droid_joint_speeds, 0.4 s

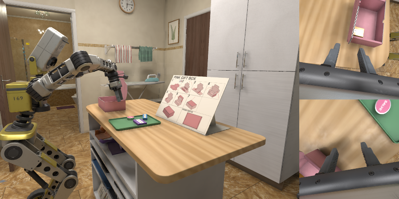R joints 128 33 -122 94 -73 78 84, 503 -187 110, 22 -12 -97, -52 -86 -1, 54. L joints 108 35 -94 38 -45 99 -77, 573 250 193, 1 -65 -76, -100 -2 0, 43. Torso joints 283. Base. Camera 167 -1319 319, 43 88 -18, 90 -44 0

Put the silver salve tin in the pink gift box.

[-0.11, 0.40, -0.11, -0.27, -0.17, 0.21, 0.28, 0.50, 0.00, 0.00, 0.00, -0.01, 0.00, 0.01, 0.00, 0.61, -0.003, 0.000, 0.000, 0.000]
